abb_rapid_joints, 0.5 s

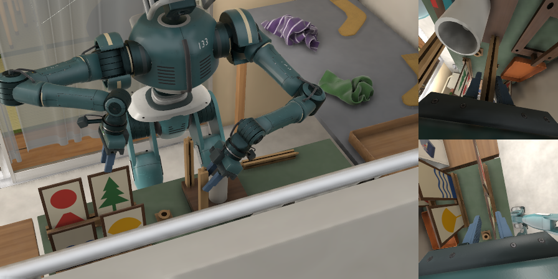R joints 121 69 -111 132 -86 101 150, 333 -315 226, 3 -27 -96, -100 0 -3, 32. L joints 69 24 -70 95 -91 66 152, 456 -59 170, -2 -64 -77, 100 -4 0, 30. Torso joints 374. Base. Camera 1559 -474 1378, -70 27 -66, 36 93 0
T_ROB_R: MoveAbsJ [121.0,68.9,-111.5,132.1,-86.2,101.4,150.5], vmax, fine, tool0;
T_ROB_R: g_MoveTo 32.2;
T_ROB_L: MoveAbsJ [69.2,23.7,-70.3,95.3,-90.5,66.1,152.2], vmax, fine, tool0;
T_ROB_L: g_MoveTo 30.2;
Set_torso [374.4];
Set_base [0.0,0.0,0.0];

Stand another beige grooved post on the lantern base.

T_ROB_L: MoveAbsJ [69.4,24.3,-70.0,96.0,-90.4,66.3,152.6], vmax, fine, tool0;
T_ROB_L: g_MoveTo 42.3;
Set_base [-0.2,-0.1,0.0];
